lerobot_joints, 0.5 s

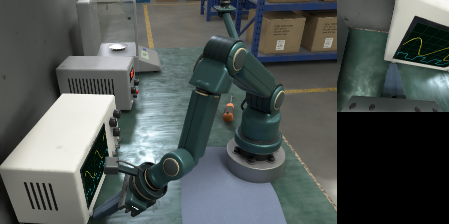R joints -40 46 115 -100 38 -42, 383 145 23, 67 -24 -70, -16 -97 17, 0. Camera 279 599 523, -8 -86 -50, -100 10 -1
{"j1.pos": -39.8, "j2.pos": 45.5, "j3.pos": 114.9, "j4.pos": -99.9, "j5.pos": 38.2, "j6.pos": -41.7, "grip.pos": 0}

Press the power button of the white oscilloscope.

{"j1.pos": -38.6, "j2.pos": 46.5, "j3.pos": 112.6, "j4.pos": -99.6, "j5.pos": 37.6, "j6.pos": -43.6, "grip.pos": 0}
